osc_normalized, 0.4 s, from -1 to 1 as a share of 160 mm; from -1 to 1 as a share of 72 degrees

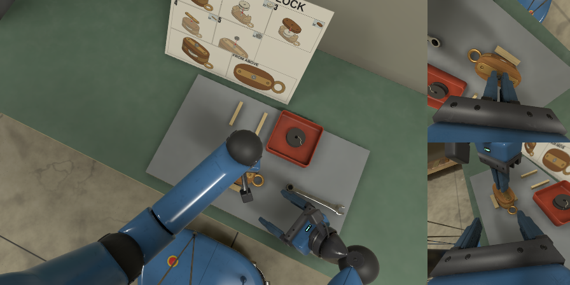R 392 -68 119, 21 77 -60, 97 -26 0, 78. L 450 63 82, 0 0 -100, -39 92 0, 12. Base. Camera 279 55 950, 23 10 -97, 44 -90 1

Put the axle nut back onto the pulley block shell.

[0.000, 0.000, 0.000, 0.000, 0.000, 0.000, -0.65, 0.002, -0.005, -0.001, 0.000, -0.001, -0.659, 1.00, 0.000, 0.000, 0.000]
